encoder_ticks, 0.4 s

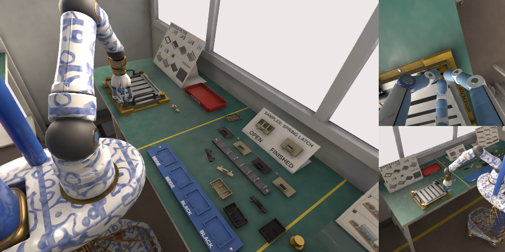R joints -63 44 -3 92 3 44 -70, 310 449 66, 1 1 -100, -63 78 0, 7, tips 0 -12 147, 10 6 147, -10 6 146. Torso joints 592. Base. Camera 80 -443 677, 44 61 -66, 84 -54 6
1331,2548,2014,3095,2081,2544,1249,7,0,-12,147,10,6,147,-10,6,146,592,0,0,2048

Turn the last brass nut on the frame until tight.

1394,2555,2102,3094,1995,2539,902,7,0,-12,147,10,6,147,-10,6,147,592,0,0,2048
